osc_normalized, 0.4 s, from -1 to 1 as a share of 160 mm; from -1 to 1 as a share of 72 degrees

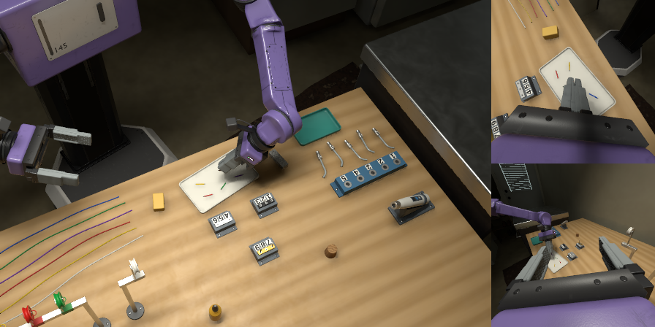R 478 -193 303, 68 72 -15, 73 -67 12, 94. L 560 117 71, -30 -54 -78, -67 71 -23, 2. Camera 1080 -311 1199, -37 36 -86, 63 78 5

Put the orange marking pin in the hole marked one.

[0.000, 0.000, 0.000, 0.000, 0.000, 0.000, -1.00, 0.109, 0.061, 0.047, 0.025, -0.218, -0.070, 1.00]
